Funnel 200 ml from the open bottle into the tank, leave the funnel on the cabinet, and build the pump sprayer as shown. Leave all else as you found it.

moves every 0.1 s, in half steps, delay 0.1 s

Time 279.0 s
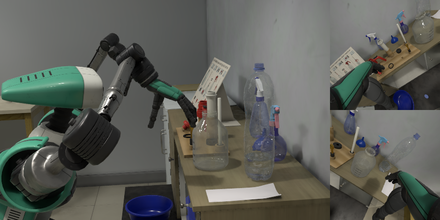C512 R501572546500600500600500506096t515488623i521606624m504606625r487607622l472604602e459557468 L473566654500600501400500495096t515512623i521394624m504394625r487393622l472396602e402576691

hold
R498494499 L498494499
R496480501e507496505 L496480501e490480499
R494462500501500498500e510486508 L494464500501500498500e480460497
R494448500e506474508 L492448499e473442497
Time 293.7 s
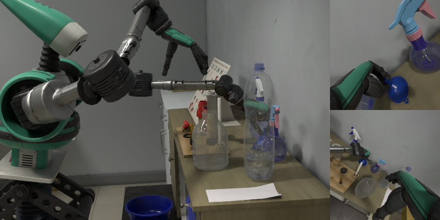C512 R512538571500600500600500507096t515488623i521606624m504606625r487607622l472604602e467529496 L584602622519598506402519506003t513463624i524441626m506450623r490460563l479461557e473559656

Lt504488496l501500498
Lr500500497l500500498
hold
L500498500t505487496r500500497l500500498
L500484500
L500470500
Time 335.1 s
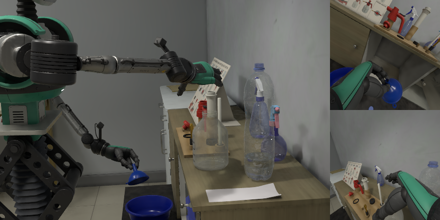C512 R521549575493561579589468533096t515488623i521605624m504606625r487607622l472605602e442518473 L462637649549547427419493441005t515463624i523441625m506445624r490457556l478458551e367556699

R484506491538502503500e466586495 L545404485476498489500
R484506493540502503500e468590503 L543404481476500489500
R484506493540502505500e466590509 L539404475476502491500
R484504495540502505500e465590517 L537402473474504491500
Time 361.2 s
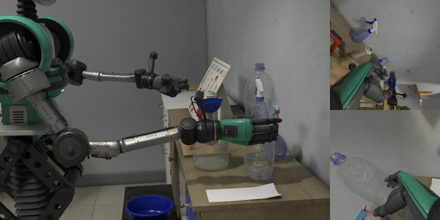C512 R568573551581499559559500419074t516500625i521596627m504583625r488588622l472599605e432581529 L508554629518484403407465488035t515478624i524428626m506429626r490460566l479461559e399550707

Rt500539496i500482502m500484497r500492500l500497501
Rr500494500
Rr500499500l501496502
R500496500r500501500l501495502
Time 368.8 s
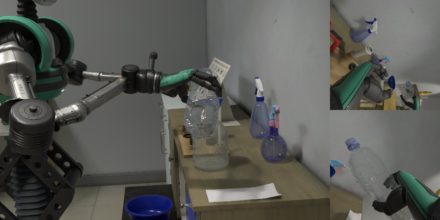C512 R527554533569571486570429490052t527512624i519581625m504578628r487582622l473586610e426552475 L508554629518484403407465488035t515478624i524428626m506429626r490460566l479461559e399550707

R498494500
R498496500496500502500
R498494502496500502500
hold
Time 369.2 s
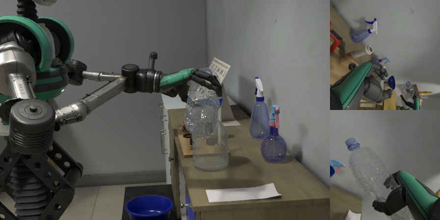C512 R527553533569571485570429490052t527512624i519581625m504578628r487582622l473586610e426552475 L508554629518484403407465488035t515478624i524428626m506429626r490460566l479461559e399550707

R498494502496500500500
hold
R500494500496500502500
R500494500496500502500
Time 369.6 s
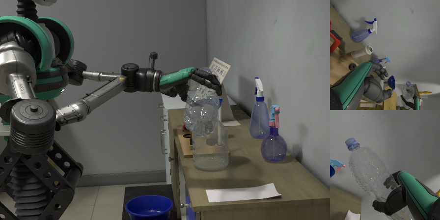C512 R527553534569570484570429491052t527512624i519581625m504578628r487582622l473587610e426552475 L508554629518484403407465488035t515478624i524428626m506429626r490460566l479461559e399550707

hold
R498496500
hold
R498496500
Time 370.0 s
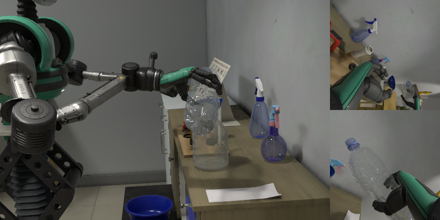C512 R527552533569571484570429492052t527512624i519581625m504578628r487582622l473587610e426552475 L508554629518484403407465488035t515478624i524428626m506429626r490460566l479461559e399550707

hold
hold
hold
R498496500496500500500
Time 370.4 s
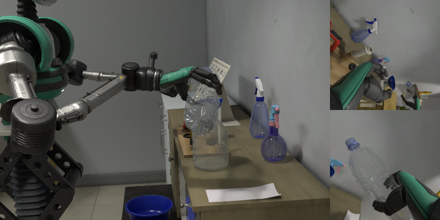C512 R527552533569570483570429492052t527512624i519581625m504578628r487582622l473587610e426552475 L508554629518484403407465488035t515478624i524428626m506429626r490460566l479461559e399550707

R498494500
R498494500496500502500
R498494500496500502500
R498494502
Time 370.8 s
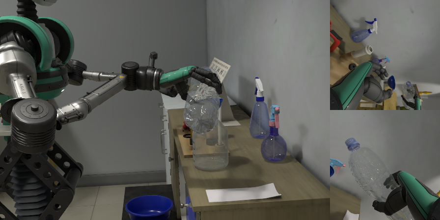C512 R527552533569570483570429493052t527512624i519581625m504578628r487582622l473587610e427552475 L508554629518484403407465488035t515478624i524428626m506429626r490460566l479461559e399550707

R498494502496500500500
R500494502
R500494500496500502500
hold
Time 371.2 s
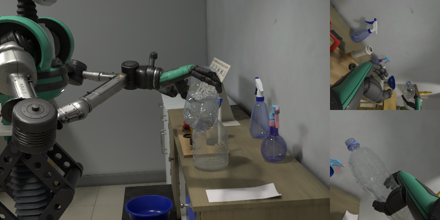C512 R527551534569570482570429493052t527512624i519581625m504579628r487582622l473587610e427552475 L508554629518484403407465488035t515478624i524428626m506429626r490460566l479461559e399550707

R498496500
hold
hold
hold
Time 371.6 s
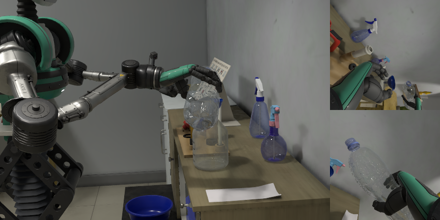C512 R527551533569570481571430494052t527512624i519581625m504579628r487582622l473587610e427552475 L508554629518484403407465488035t515478624i524428626m506429626r490460566l479461559e399550707

R498494502
R498494502496500500500
R498494502
R498494500496500502500
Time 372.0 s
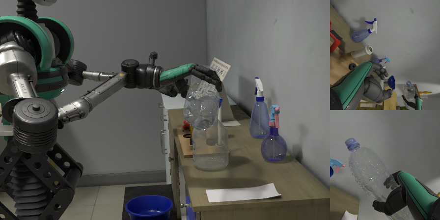C512 R527550534569570481570429494052t527512624i519581625m504578628r487582622l473587610e427552476 L508554629518484403407465488035t515478624i524428626m506429626r490460566l479461559e399550707

hold
R500494500496500500500
hold
hold
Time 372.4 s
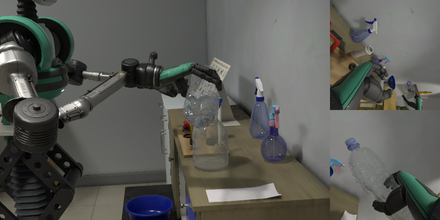C512 R527549534569570480570429495052t527512624i519581625m504579628r487582622l473587610e428551476 L508554629518484403407465488035t515478624i524428626m506429626r490460566l479461559e399550707

hold
hold
hold
hold
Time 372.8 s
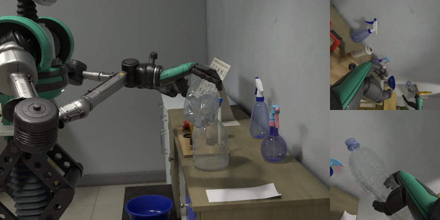C512 R528550534569570480570429495052t527512624i519581625m504579628r487582622l473587610e428552476 L508554629518484403407465488035t515478624i524428626m506429626r490460566l479461559e399550707

hold
hold
hold
R498496500
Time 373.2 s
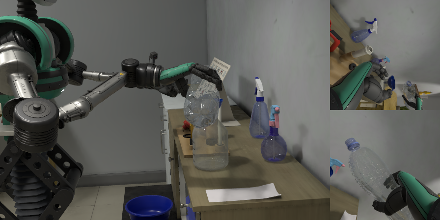C512 R528550534569570480570429495052t527512624i519581625m504579628r487582622l473587610e428552476 L508554629518484403407465488035t515478624i524428626m506429626r490460566l479461559e399550707

hold
hold
hold
hold
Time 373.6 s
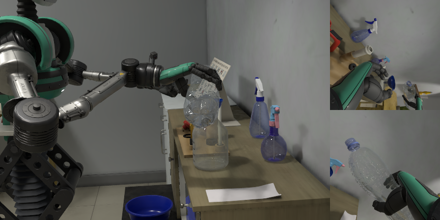C512 R527549534569570480570429495052t527512624i519581625m504579628r487582622l473587610e428551476 L508554629518484403407465488035t515478624i524428626m506429626r490460566l479461559e399550707

hold
hold
hold
R498496502496500502500
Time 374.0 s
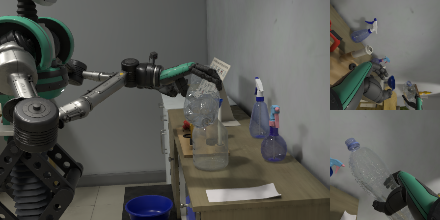C512 R527549533569570480570429495052t527512624i519581625m504579628r487582622l473587610e428551476 L508554629518484403407465488035t515478624i524428626m506429626r490460566l479461559e399550707

R498494502
hold
R498494500496500500500
R498494500
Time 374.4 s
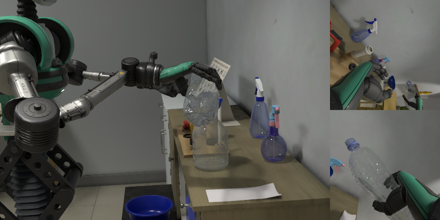C512 R527549534568570479571430496052t527512624i519581625m504578628r487582622l473587610e428551476 L508554629518484403407465488035t515478624i524428626m506429626r490460566l479461559e399550707

R498494500496500502500
hold
hold
hold
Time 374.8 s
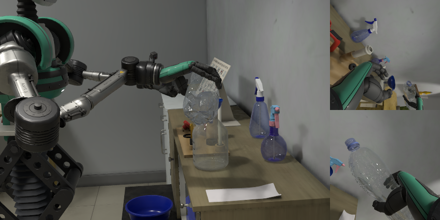C512 R527548534568570478571430497052t527512624i519581625m504579628r487582622l473587610e429551476 L508554629518484403407465488035t515478624i524428626m506429626r490460566l479461559e399550707

R500496500
hold
hold
Ri502481497l499501500
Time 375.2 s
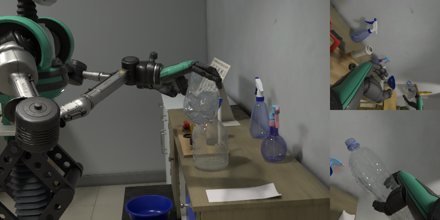C512 R527548534568570478571430497052t527512624i519581625m504579628r487582622l473587610e429551476 L508554629518484403407465488035t515478624i524428626m506429626r490460566l479461559e399550707

hold
hold
hold
hold
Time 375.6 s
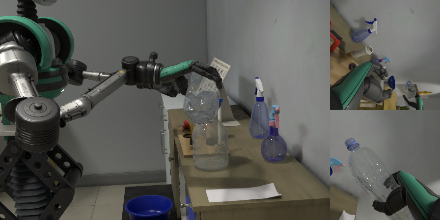C512 R527548534568570478571430497052t527512624i519580625m505578628r487582622l472588610e429551476 L508554629518484403407465488035t515478624i524428626m506429626r490460566l479461559e399550707

R498496502
hold
hold
hold
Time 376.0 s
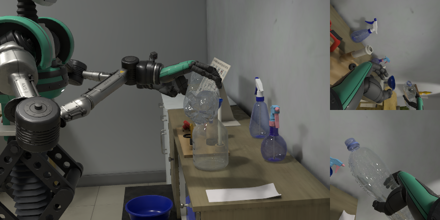C512 R527548534568570478571430497052t527512624i519580625m505578628r487582622l472588610e429551476 L508554629518484403407465488035t515478624i524428626m506429626r490460566l479461559e399550707

hold
hold
R498496500496500500500
R498494500e502492496
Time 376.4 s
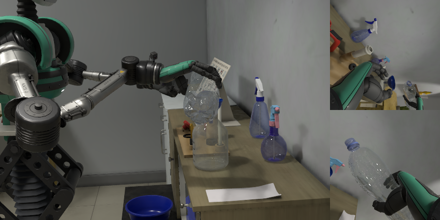C512 R527548534568570478571430497052t527512624i519580625m505578628r487582622l472588610e429551476 L508554629518484403407465488035t515478624i524428626m506429626r490460566l479461559e399550707

hold
R498494500496500502500
hold
R500496502
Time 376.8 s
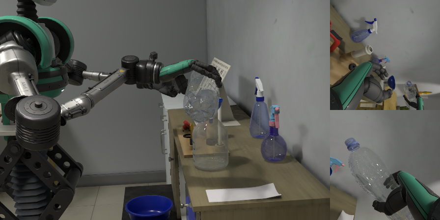C512 R527547534568570477571430498052t527512624i519580625m505578628r487582622l472588610e429550476 L508554629518484403407465488035t515478624i524428626m506429626r490460566l479461559e399550707

R500496502
hold
hold
hold
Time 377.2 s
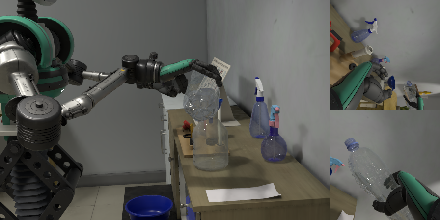C512 R528547534568570477571430498052t527512624i519580625m505578628r487582622l472588610e430550476 L508554629518484403407465488035t515478624i524428626m506429626r490460566l479461559e399550707

hold
hold
hold
R498498500496500500500
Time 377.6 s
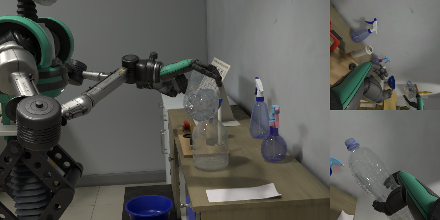C512 R527547534568570477571430498052t527512624i519580625m505578628r487582622l472588610e430550476 L508554629518484403407465488035t515478624i524428626m506429626r490460566l479461559e399550707

hold
hold
hold
hold
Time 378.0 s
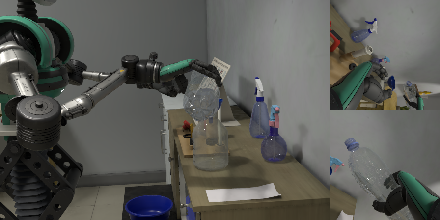C512 R527547534568569476571430499052t527512624i519580625m505578628r487582622l472588610e429550476 L508554629518484403407465488035t515478624i524428626m506429626r490460566l479461559e399550707

R498496502
hold
hold
Rt495544487l501500500
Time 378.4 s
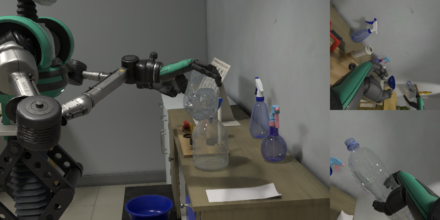C512 R527547534568569476571430499052t527512624i519580625m505578628r487582622l472588610e430550476 L508554629518484403407465488035t515478624i524428626m506429626r490460566l479461559e399550707

hold
hold
R498496500
R498494500498500502500
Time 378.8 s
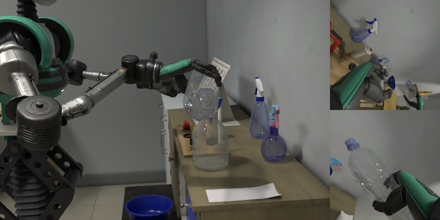C512 R527547534568569476571430499052t527512624i519580625m505578628r487582622l473588610e430550476 L508554629518484403407465488035t515478624i524428626m506429626r490460566l479461559e399550707

R500494500496500502500
R500494500
hold
R498494502
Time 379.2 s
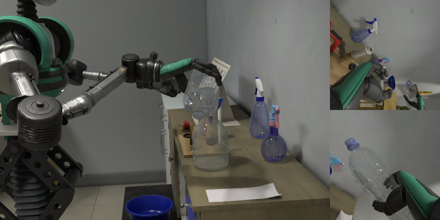C512 R528547534568569476571430500052t527512624i519580625m505578628r487582622l473588610e430550476 L508554629518484403407465488035t515478624i524428626m506429626r490460566l479461559e399550707

hold
hold
R498498500
hold
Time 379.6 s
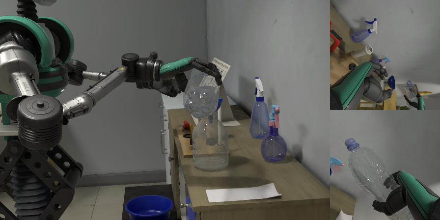C512 R527546534568569476571430500052t527512624i519580625m505578628r487582622l473588610e430550476 L508554629518484403407465488035t515478624i524428626m506429626r490460566l479461559e399550707

R498498500496500500500
hold
hold
hold
